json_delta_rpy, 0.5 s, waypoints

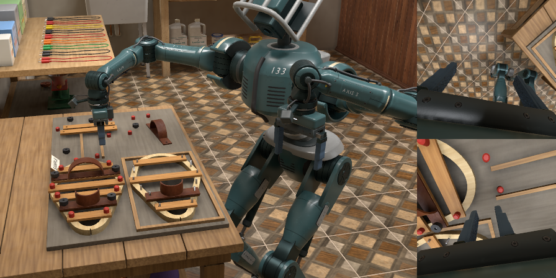R 465 -412 101, 0 1 -100, -50 -87 -1, 32. L 380 342 274, 0 0 -100, 0 -100 0, 110. Base. Camera 1371 1055 855, -63 -66 -41, -72 69 0

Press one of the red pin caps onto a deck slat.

{"right": {"position": {"x": -2.8, "y": -43.7, "z": -31.3}, "rotation": {"roll": -0.4, "pitch": -0.4, "yaw": 0.1}}, "left": {"position": {"x": 0.0, "y": 0.0, "z": -0.1}}, "base": {"forward": -0.1, "left": -0.1, "turn_left": 0.0}}
